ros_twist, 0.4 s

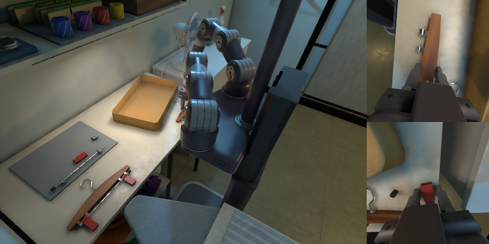R 414 -434 833, 0 -1 -100, 17 -98 1, 44. L 329 -230 841, -6 13 -99, 100 5 -5, 40. Base. Camera -137 708 1678, 33 -66 -67, -85 -51 8

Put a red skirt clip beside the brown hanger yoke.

right_twist: {linear: {x: 0.000, y: 0.000, z: 0.000}, angular: {x: 0.00, y: 0.00, z: 0.00}}
right_gripper: {position: 0.004}
left_twist: {linear: {x: 0.001, y: -0.001, z: -0.002}, angular: {x: 0.00, y: 0.00, z: 0.00}}
left_gripper: {position: 0.058}
cmd_vel: {linear: {x: 0.000, y: 0.000}, angular: {z: 0.000}}
